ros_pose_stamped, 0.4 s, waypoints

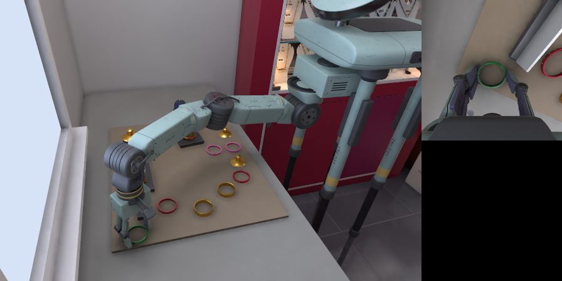R 849 306 27, 0 0 -100, -85 -52 0, 58. Base. Camera 811 860 691, -23 -79 -56, -97 25 4
pose: {position: {x: 0.8488, y: 0.3060, z: 0.0267}, orientation: {x: 0.872, y: -0.490, z: 0.000, w: 0.000}}
gripper: {position: 0.0577}
base: {forward: 0.0000, left: 0.0000, turn_left: 0.000}

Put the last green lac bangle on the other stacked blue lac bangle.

pose: {position: {x: 0.8476, y: 0.3021, z: 0.1006}, orientation: {x: 0.872, y: -0.490, z: 0.000, w: 0.000}}
gripper: {position: 0.0483}
